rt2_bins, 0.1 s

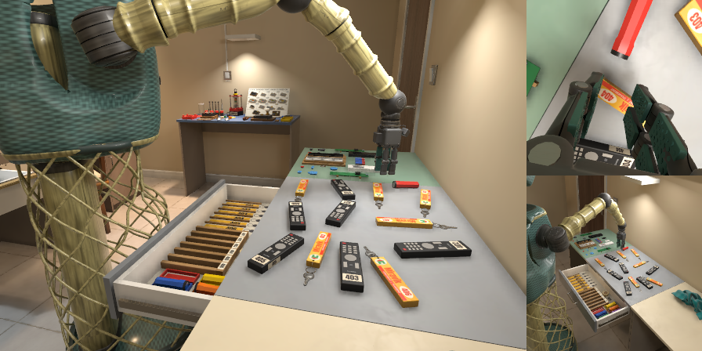R 928 -330 882, -1 0 -100, -29 -96 0, 37. Base. Camera 150 -1202 1214, 32 89 -31, 94 -34 -1

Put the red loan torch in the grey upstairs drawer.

0 144 122 127 128 128 126 171 128 128 128
